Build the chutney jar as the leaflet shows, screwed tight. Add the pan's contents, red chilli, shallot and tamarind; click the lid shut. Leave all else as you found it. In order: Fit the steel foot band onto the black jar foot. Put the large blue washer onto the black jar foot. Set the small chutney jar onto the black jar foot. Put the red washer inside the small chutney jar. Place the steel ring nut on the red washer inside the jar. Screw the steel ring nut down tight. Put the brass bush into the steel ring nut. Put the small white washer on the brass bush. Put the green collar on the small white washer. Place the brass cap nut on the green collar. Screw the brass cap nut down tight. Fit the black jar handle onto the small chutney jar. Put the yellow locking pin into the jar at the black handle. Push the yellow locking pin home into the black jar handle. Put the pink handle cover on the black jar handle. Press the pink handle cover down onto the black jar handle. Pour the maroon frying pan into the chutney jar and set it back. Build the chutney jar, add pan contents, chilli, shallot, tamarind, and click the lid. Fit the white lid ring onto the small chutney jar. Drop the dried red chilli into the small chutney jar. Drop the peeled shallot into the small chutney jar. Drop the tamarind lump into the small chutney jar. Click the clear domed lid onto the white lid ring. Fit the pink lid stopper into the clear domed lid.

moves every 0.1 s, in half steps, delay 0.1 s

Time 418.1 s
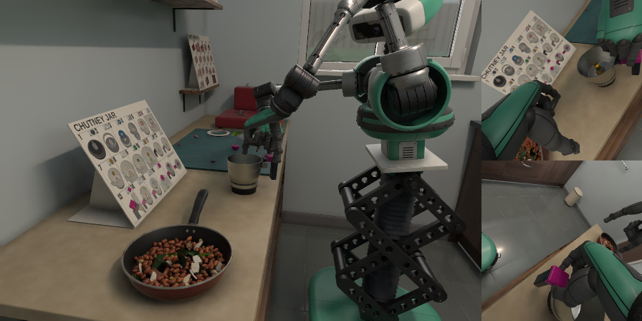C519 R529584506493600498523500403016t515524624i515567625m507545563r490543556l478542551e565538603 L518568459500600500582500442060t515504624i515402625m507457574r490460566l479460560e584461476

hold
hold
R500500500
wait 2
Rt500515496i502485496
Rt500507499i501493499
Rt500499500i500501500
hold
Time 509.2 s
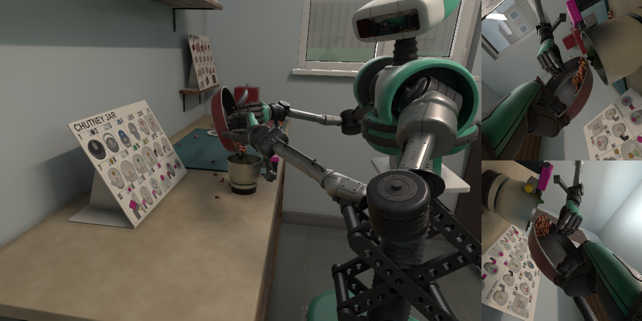C519 R502562540403510480518478404000t516541624i521553626m504552625r487555622l473553608e622571596 L493560489414512549453515413000t516460624i522448626m504448625r488447620l473442609e569562375

hold
hold
hold
hold
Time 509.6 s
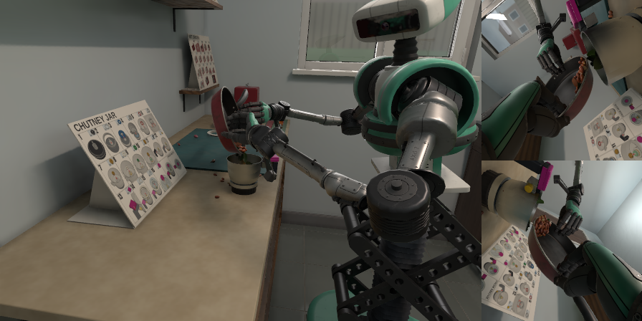C519 R502562540403510480518478404000t516541624i521553626m504552625r487555622l473553608e622571596 L493560489414512549453515413000t516460624i522448626m504448625r488447620l473442609e569562375

hold
hold
hold
hold
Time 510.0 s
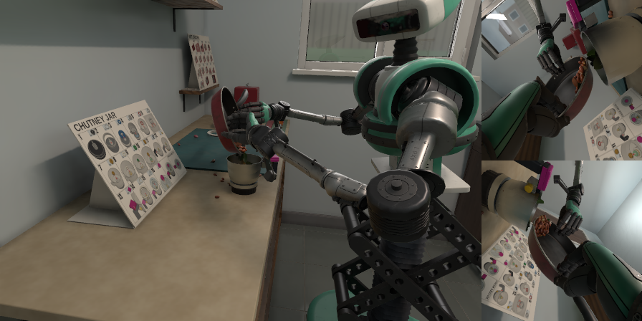C519 R502562540403510480518478404000t516541624i521553626m504552625r487555622l473553608e622571596 L493560489414512549453515413000t516460624i522448626m504448625r488447620l473442609e569562375

hold
hold
hold
hold
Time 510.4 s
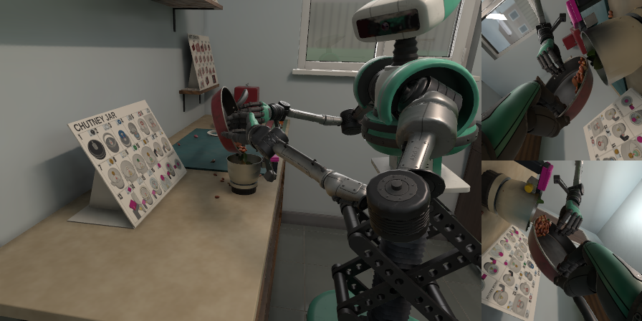C519 R502562540403510480518478404000t516541624i521553626m504552625r487555622l473553608e622571596 L493560489414512549453515413000t516460624i522448626m504448625r488447620l473442609e569562375

hold
hold
hold
hold
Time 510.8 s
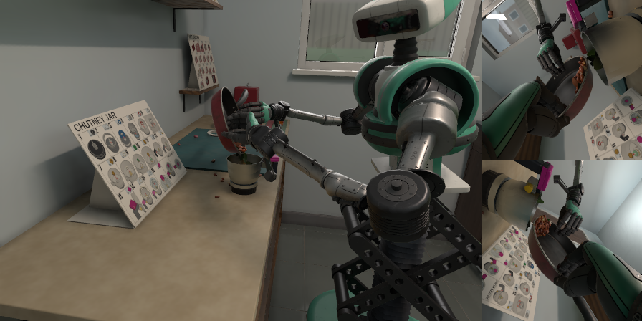C519 R502562540403510480518478404000t516541624i521553626m504552625r487555622l473553608e622571596 L493560489414512549453515413000t516460624i522448626m504448625r488447620l473442609e569562375

hold
hold
hold
hold
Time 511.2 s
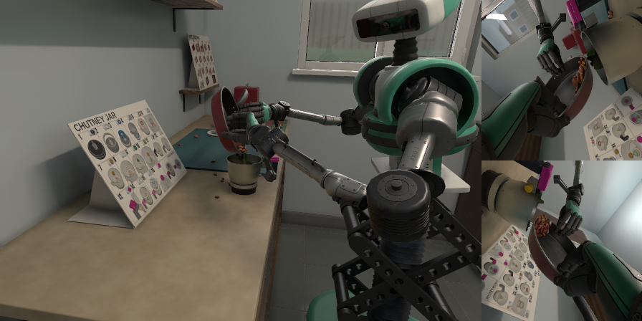C519 R502562540403510480518478404000t516541624i521553626m504552625r487555622l473553608e622571596 L493560489414512549453515413000t516460624i522448626m504448625r488447620l473442609e569562375

Lm500510495r501504498
hold
hold
Lt504464480i497520491m501507496r500503499
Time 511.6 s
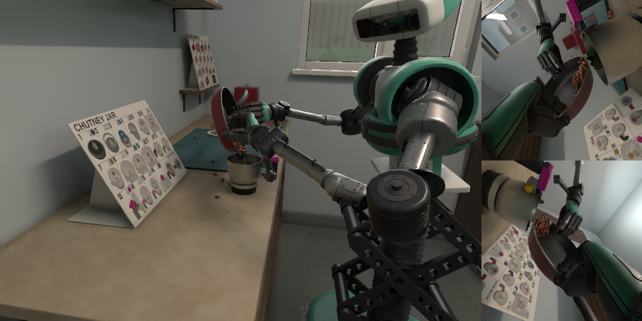C519 R502562540403510480518478404000t516541624i521553626m504552625r487555622l473553608e622571596 L493560489414512549453515413000t516460624i522448626m503448625r489447620l473442609e569562375

hold
hold
hold
R504504498490502503500 L498490502492502503500
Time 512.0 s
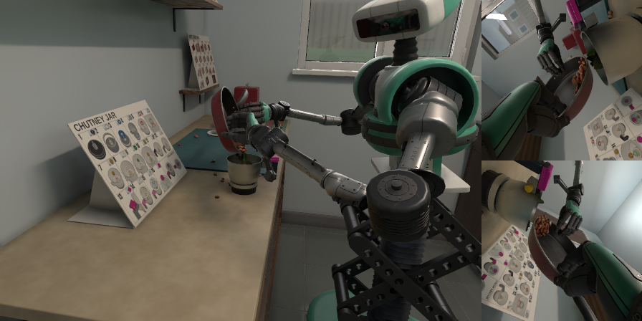C519 R502562540403510480518478404000t516541624i521553626m504552625r487555622l473553608e622571596 L493560489414512549453515413000t516460624i522448626m503448625r489447620l473442609e569562375

R502512498482506503500 L492482503484506503500
R502518496478506504500e516560445 L490476503480506504500
R500516496480506506500 L488478503480504504500
R484508497486504505500 L476484506486504503500
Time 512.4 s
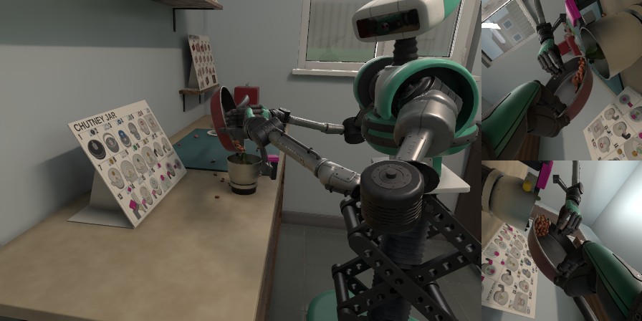C519 R501565540402506482515467407000t516541624i521553626m504552625r487555622l473553608e624579590 L492557489415516551449504414000t516460624i522448626m503448625r489447620l473442609e565558375

R476500500492502505500 L472490506494502504500
R518498495497502506500e518522470 L518494497498500506500
R561498487498500506500e560520467 L561494489501500508500
R526494494501500508500t504538478r500496498e518516474 L526492496501500508500
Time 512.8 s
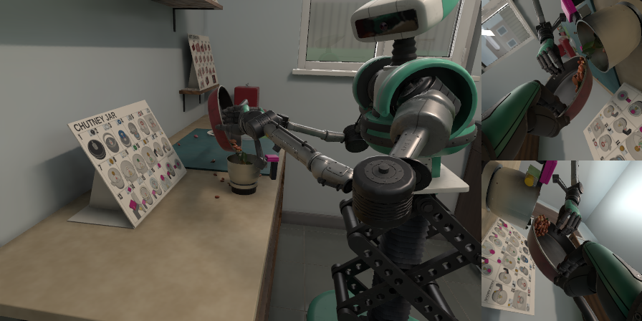C519 R501566540401501484515463408000t515541624i521553626m504552625r487555622l473553608e624585582 L491555490415516551448499414000t516459624i522447626m503448625r489447620l473442609e563556376

R466494505501500508500e460512483 L468492507501500508500
R486500501498502506500 L490498503500500506500
R545502490498500504500e550520468 L546500492500500504500
R543496490500500504500 L544494492500500504500
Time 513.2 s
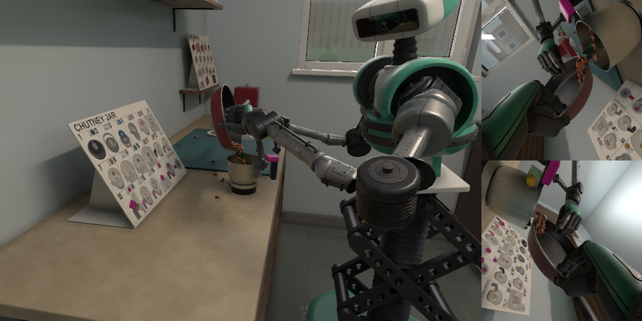C519 R502566540401497484516464408000t515541624i521553626m504552625r487555621l473553608e625588578 L492555490415512551448496415000t516459624i522448626m503448625r489447620l473442609e564556375

R500492498 L502492500
R476496502 L478498506
R484502503498500500500
hold
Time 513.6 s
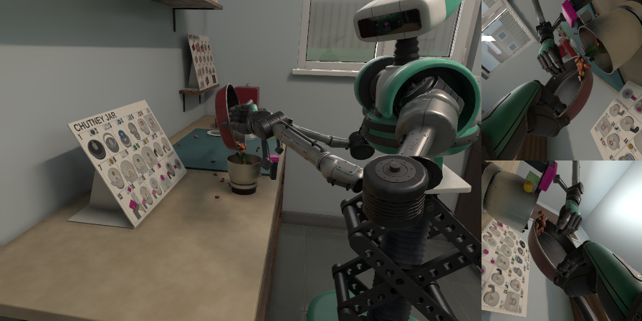C519 R503565539401495484517465408000t515541624i521552626m504552625r487555621l473553608e627591575 L493554489415510551448496415000t516459624i522448626m503448625r489447620l473442609e565555374

L506496500
hold
hold
hold
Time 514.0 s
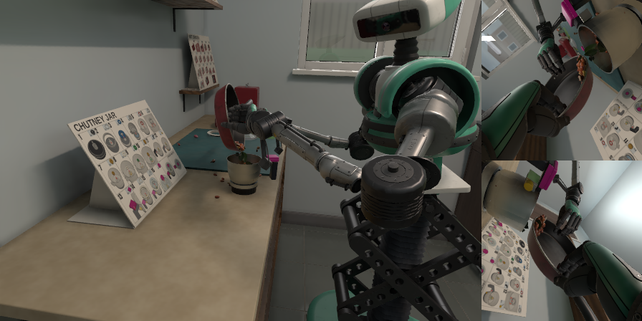C519 R503565539401495484517464408000t515541624i521552626m504552625r487555621l473553608e626591574 L493553489415510551448496415000t516459624i522448626m503448625r489447620l473442609e565555374

hold
hold
hold
hold
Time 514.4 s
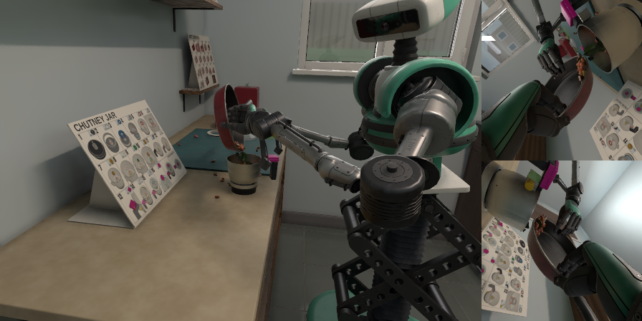C519 R503565539401495484517464408000t515541624i521552626m504552625r487555621l473553608e626591574 L493554489415510551448496415000t516459624i522448626m503448625r489447620l473442609e565555374

hold
R502498498
hold
hold
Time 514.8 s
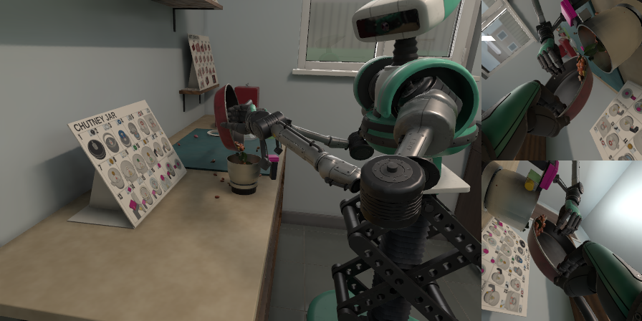C519 R503565539401495484517464408000t515541624i521552626m504552625r487555621l473553608e626591574 L493554489415510551448496415000t516459624i522448626m503448625r489447620l473442609e565555374

hold
hold
hold
hold
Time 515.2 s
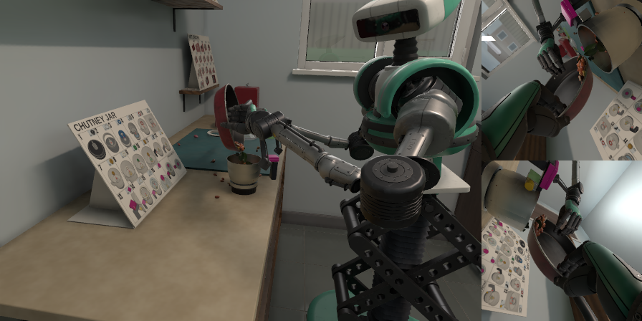C519 R503565539401495484517464408000t515541624i521552626m504552625r487555621l473553608e626591574 L493554489415510551448496415000t516459624i522448626m503448625r489447620l473442609e565555374

hold
hold
hold
hold
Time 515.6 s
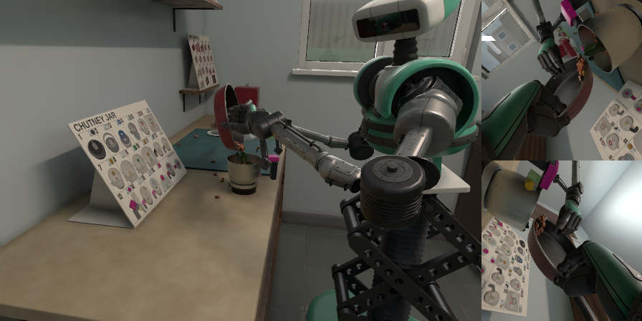C519 R503565539401495484517464408000t515541624i521552626m504552625r487555621l473553608e626591574 L493554489415510551448496415000t516459624i522448626m503448625r489447620l473442609e565555374

hold
hold
hold
hold
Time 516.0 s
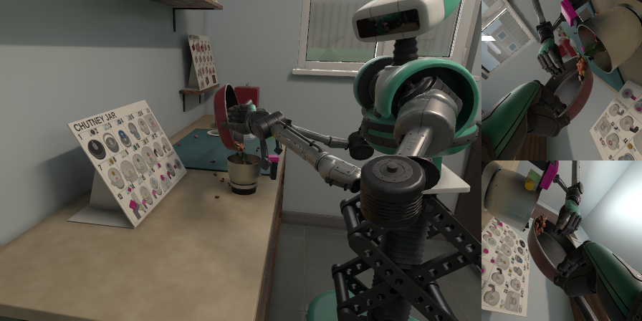C519 R503565539401495484517464408000t515541624i521552626m504552625r487555621l473553608e626591574 L493554489415510551448496415000t516459624i522448626m503448625r489447620l473442609e565555374

hold
hold
Lt503465481r500504498
hold
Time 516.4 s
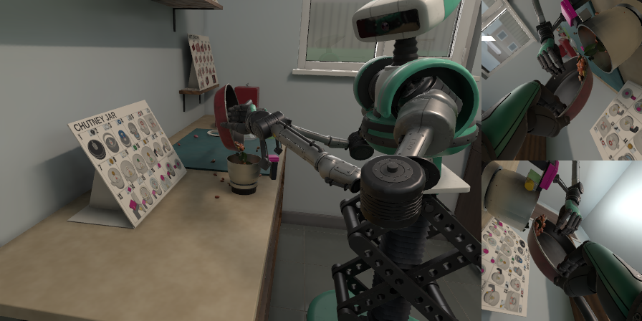C519 R503565539401495484517464408000t515541624i521552626m504552625r487555621l473553608e626591574 L493554489415510551448496415000t516459624i522448626m503448625r489447620l473442609e565555374

hold
hold
Rt503538478i498477489m501490495
hold
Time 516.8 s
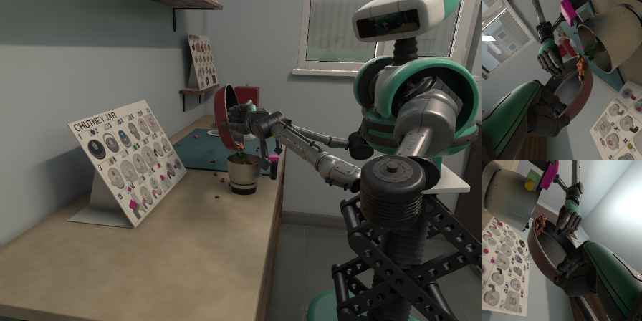C519 R503565539401495484517464408000t515541624i521552626m504552625r487555621l473553608e626591574 L493554489415510551448496415000t516460624i522448626m503448625r488447620l473442609e565555374

hold
Rm500491496
hold
hold
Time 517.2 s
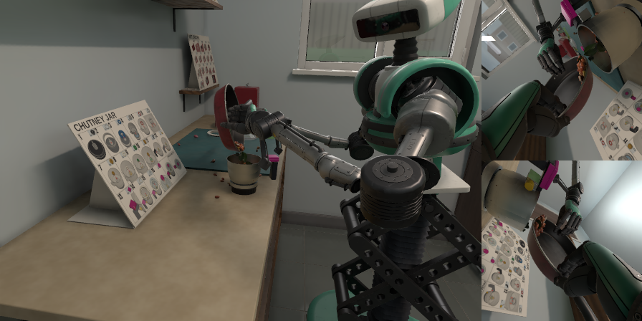C519 R503565539401495484517464408000t515541624i521553626m505552626r487555621l473553608e626591574 L493554489415510551448496415000t516460624i522448626m503448625r488447620l473442609e565555374

hold
hold
hold
hold
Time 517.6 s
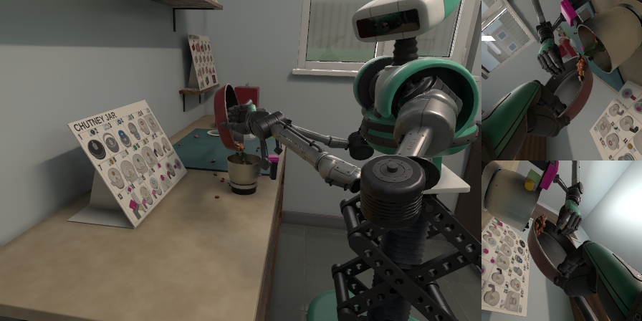C519 R503565539401495484517464408000t515541624i521553626m505552626r487555621l473553608e626591574 L493554489415510551448496415000t516460624i522448626m503448625r488447620l473442609e565555374

hold
hold
hold
hold
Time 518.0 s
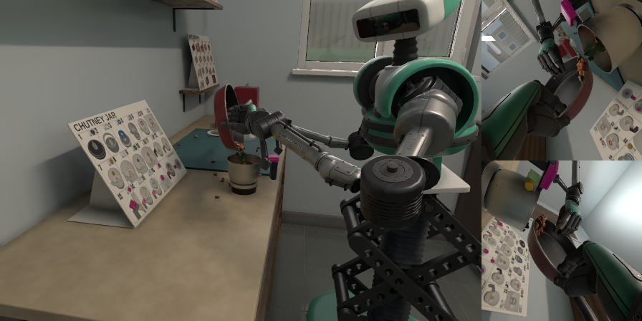C519 R503565539401495484517464408000t515541624i521553626m505552626r487555621l473553608e626591574 L493554489415510551448496415000t516460624i522448626m503448625r488447620l473442609e565555374

hold
hold
hold
hold
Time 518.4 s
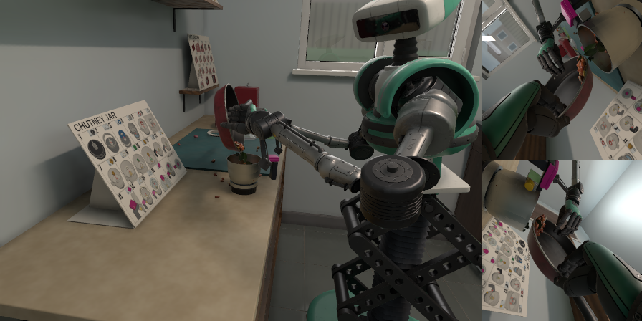C519 R503565539401495484517464408000t515541624i521553626m505552626r487555621l473553608e626591574 L493554489415510551448496415000t516460624i522448626m503448625r488447620l473442609e565555374

hold
hold
hold
hold
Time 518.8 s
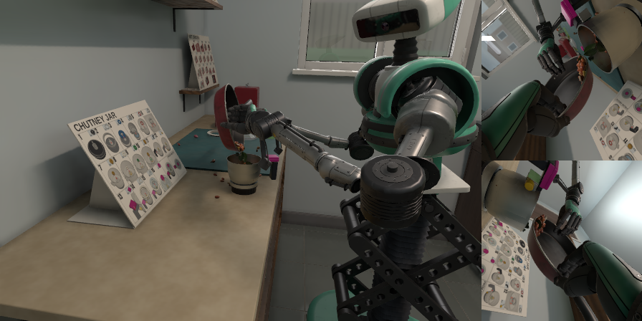C519 R503565539401495484517464408000t515541624i521553626m505552626r487555621l473553608e626591574 L493554489415510551448496415000t516460624i522448626m503448625r488447620l473442609e565555374

hold
hold
hold
hold
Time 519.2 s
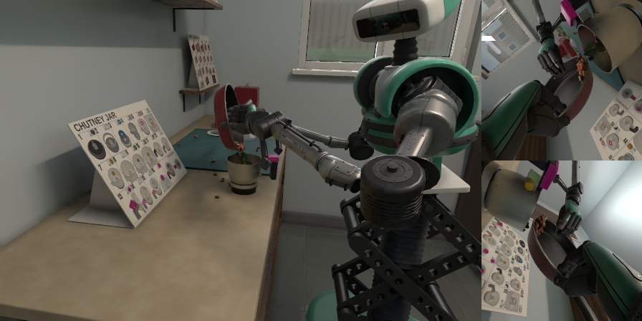C519 R503565539401495484517464408000t515541624i521553626m505552626r487555621l473553608e626591574 L493554489415510551448496415000t516460624i522448626m503448625r488447620l473442609e565555374

hold
hold
hold
hold
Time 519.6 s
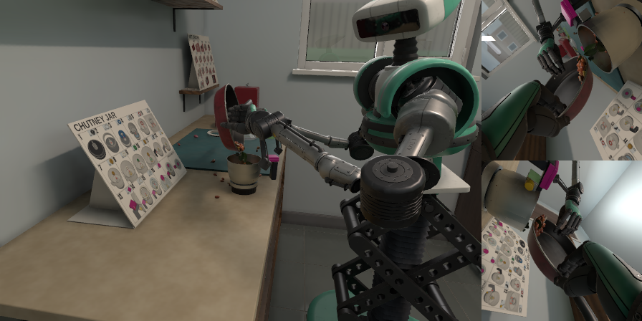C519 R503565539401495484517464408000t515541624i521553626m505552626r487555621l473553608e626591574 L493554489415510551448496415000t516460624i522448626m503448625r488447620l473442609e565555374

hold
hold
hold
hold
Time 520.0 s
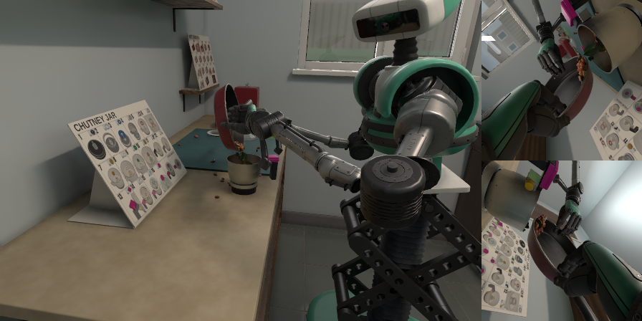C519 R503565539401495484517464408000t515541624i521553626m505552626r487555621l473553608e626591574 L493554489415510551448496415000t516460624i522448626m503448625r488447620l473442609e565555374

hold
hold
hold
hold
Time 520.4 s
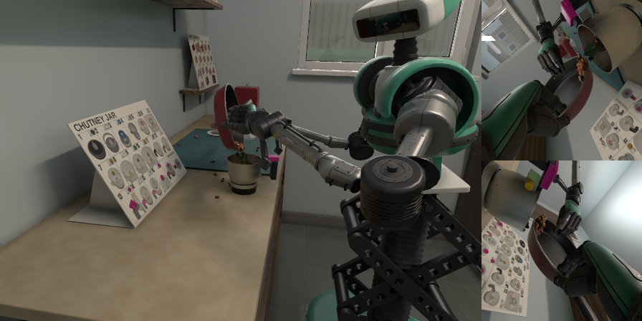C519 R503565539401495484517464408000t515541624i521553626m505552626r487555621l473553608e626591574 L493554489415510551448496415000t516460624i522448626m503448625r488447620l473442609e565555374

hold
Rt503538478m500490495
hold
hold
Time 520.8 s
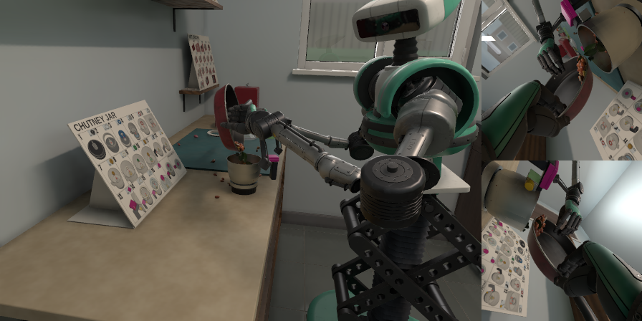C519 R503565539401495484517464408000t515541624i521553626m504552626r487555621l473553608e626591574 L493554489415510551448496415000t516460624i522448626m503448625r488447620l473442609e565555374

hold
Rm501489494
hold
hold
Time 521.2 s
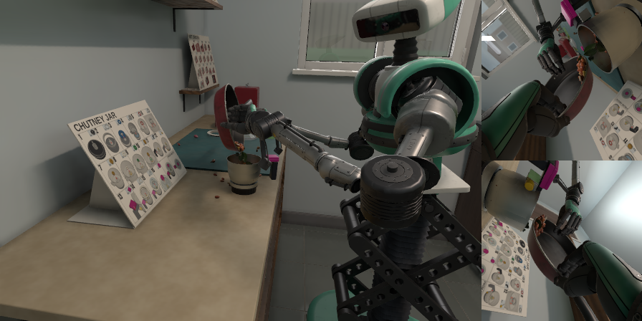C519 R503565539401495484517464408000t515541624i521552626m505552626r487555621l473553608e626591574 L493554489415510551448496415000t516460624i522448626m503448625r488447620l473442609e565555374

Rm500491495
hold
hold
hold
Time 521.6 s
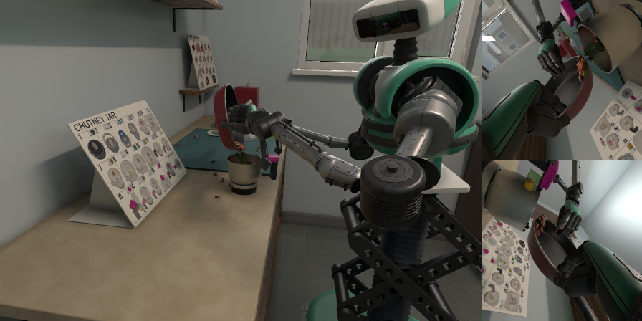C519 R503565539401495484517464408000t515541624i521552626m506552626r487555621l473553608e626591574 L493554489415510551448496415000t516460624i522448626m503448625r488447620l473442609e565555374

hold
hold
hold
hold
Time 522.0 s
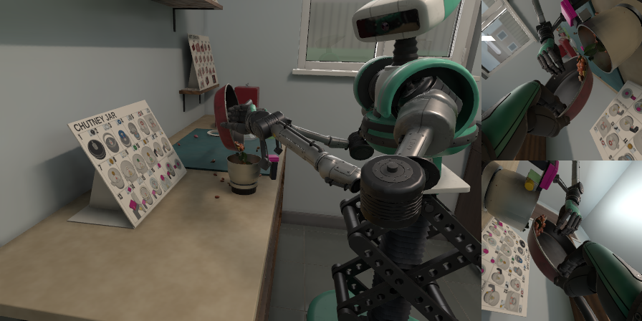C519 R503565539401495484517464408000t515541624i521552626m506552626r487555621l473553608e626591574 L493554489415510551448496415000t516460624i522448626m503448625r488447620l473442609e565555374

hold
hold
hold
hold
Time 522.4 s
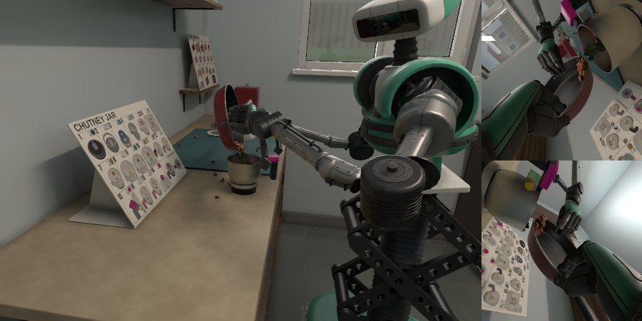C519 R503565539401495484517464408000t515541624i521552626m506552626r487555621l473553608e626591574 L493554489415510551448496415000t516460624i522448626m503448625r488447620l473442609e565555374

hold
hold
R507500491496500500500 L507496493496502500500
R513502485494502500500 L511494489494502500500t502465481i497521490m502507497
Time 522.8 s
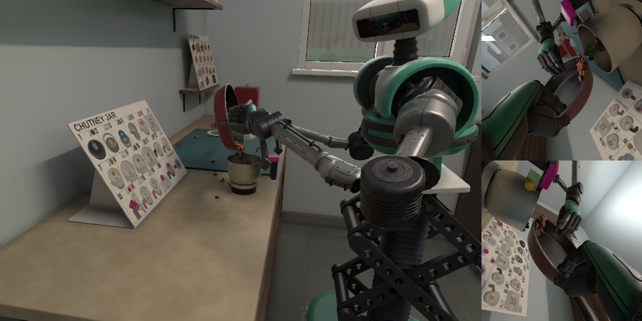C519 R503565539401495484517464408000t515541624i521552626m506552626r487555621l473553608e626591574 L493554489415511551448495415000t516460624i522448626m503448625r488447620l473442609e565555374

R516502481494502502500 L511492485494500502500
R513502483494502502500 L509492487494500502500
R491500491496500502500 L492494495496502502500i497522490m501509495
R478496500498500504500 L480496502498500504500
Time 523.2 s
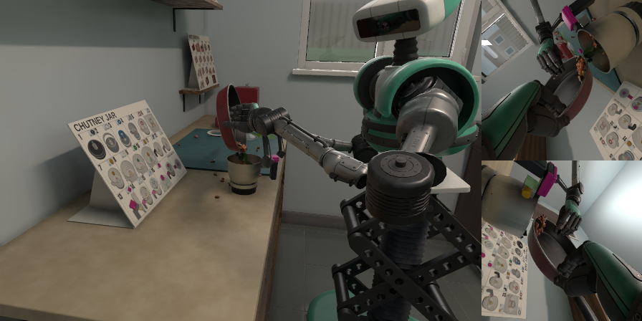C519 R505566536401494486516461409000t515541624i521553626m506552626r487555621l473553608e629593570 L495552487415512552447491416000t516460624i521448626m504448626r488447620l473442609e566552372

R514496497498500506500 L516496497500500506500
R553496490500500506500e549510466 L555498489502500506500i496521491
R522492494501500508500 L526494496502500506500
R470492504501500508500 L472494506501500508500
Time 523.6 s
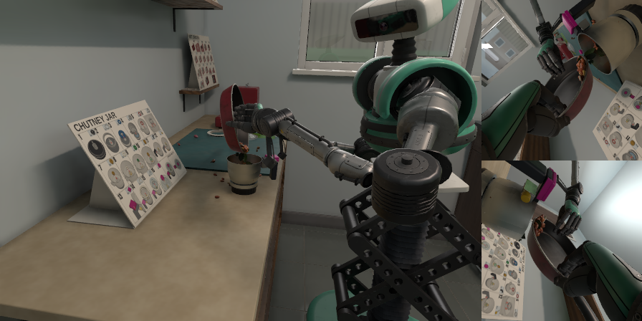C519 R508566535402490485518461409000t515541624i521553626m506552626r487555621l473553608e631594566 L499552486415509552447489416000t516460624i523448626m504448625r488447620l473442609e568551370

R488498503500500506500 L490500503500500506500
R538500493500500504500 L542502493500500506500e528470472
R538494493500500504500 L540496493
R500490498 L500492500
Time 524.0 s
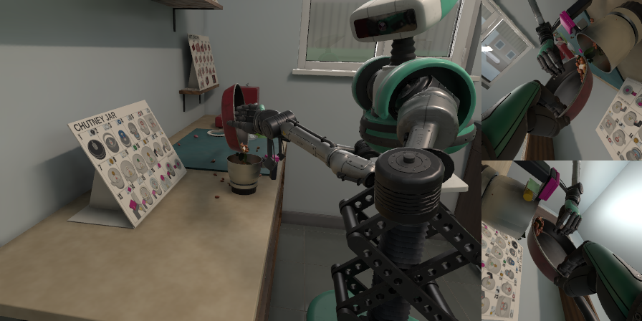C519 R509565535402486485519463409000t515541624i521553626m506553626r487555621l473553608e631596563 L500551486415505552448487416000t516460624i523448626m504448625r488448620l473442609e569550369

R478498504 L478500506
hold
hold
hold
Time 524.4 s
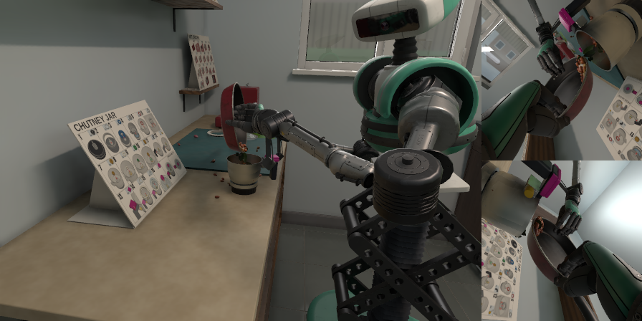C519 R506565536402486485519463409000t515541624i521553626m506552626r487555621l473553608e629596563 L497551486415505552448487416000t516460624i523448626m504448625r488448620l473442609e568551370

hold
L502498500
hold
Lt503464481i496520491
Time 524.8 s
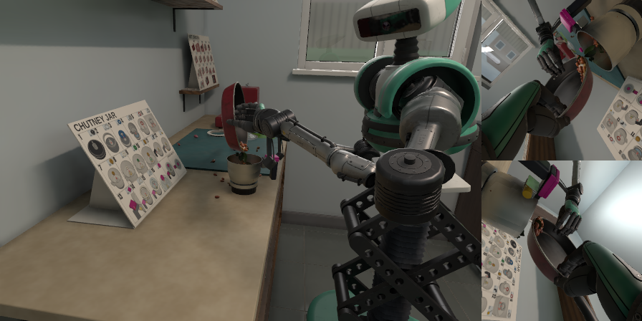C519 R507565536402485485520463409000t515541624i521553626m506552626r487555621l473553608e629596563 L498551486415504552448487416000t516460624i523448626m504448625r488448620l473442609e568551370

hold
hold
hold
hold
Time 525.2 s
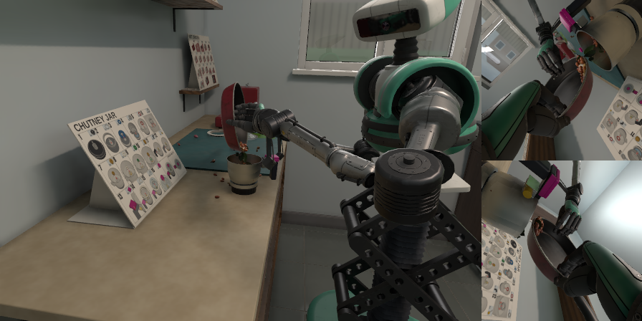C519 R507565536402486485519463409000t515541624i521553626m506552626r487555621l473553608e629596563 L497551486415504552448487416000t516460624i522448626m504448625r488448620l473442609e568551370

hold
hold
hold
hold
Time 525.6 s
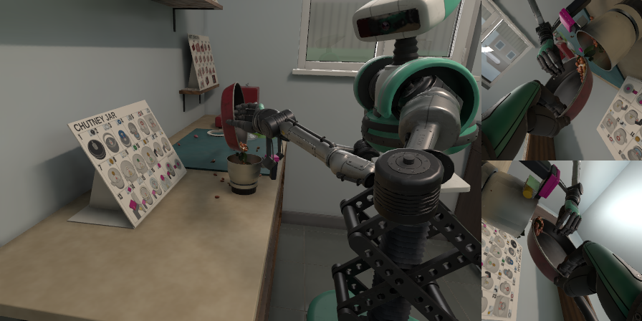C519 R507565536402486485519463409000t515541624i521553626m506552626r487555621l473553608e629596563 L497551486415504552448487416000t516460624i522448626m504448625r488448620l473442609e568551370

hold
hold
hold
hold
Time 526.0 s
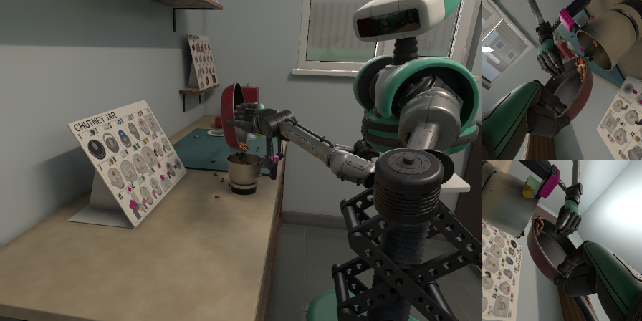C519 R507565536402486485519463409000t515541624i521553626m506552626r487555621l473553608e629596563 L497551486415504552448487416000t516460624i522448626m504448625r488448620l473442609e568551370

hold
hold
hold
Lt504464480m500508496
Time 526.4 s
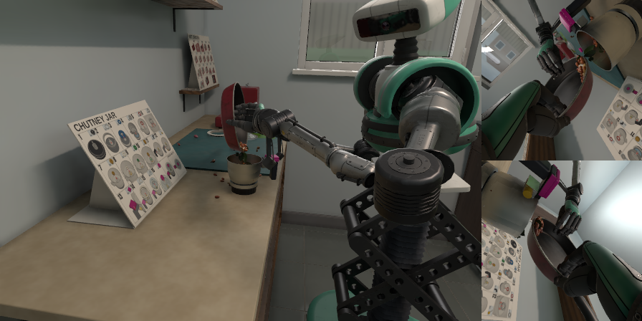C519 R507565536402486485519463409000t515541624i521553626m506552626r487555621l473553608e629596563 L497551486415504552448487416000t516460624i522448626m504448625r488448620l473442609e568551370

hold
hold
Lm501506497
hold
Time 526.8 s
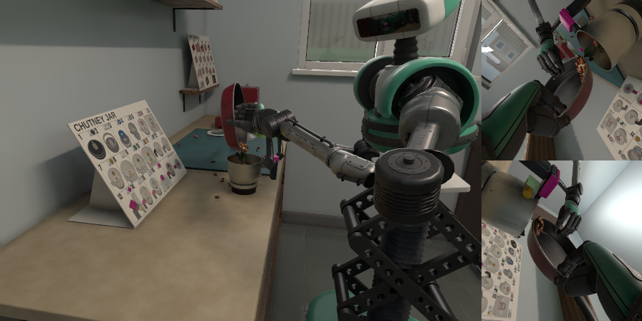C519 R507565536402486485519463409000t515541624i521553626m506552626r487555621l473553608e629596563 L497551486415504552448487416000t516460624i522448626m503448625r488448620l473442609e568551370

hold
hold
hold
hold
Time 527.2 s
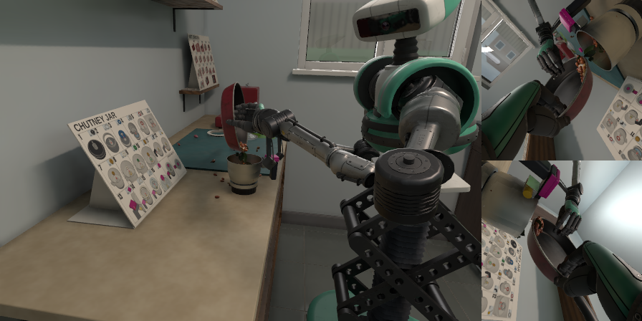C519 R507565536402486485519463409000t515541624i521553626m506552626r487555621l473553608e629596563 L497551486415504552448487416000t516460624i522448626m503448625r488448620l473442609e568551370

hold
hold
hold
hold
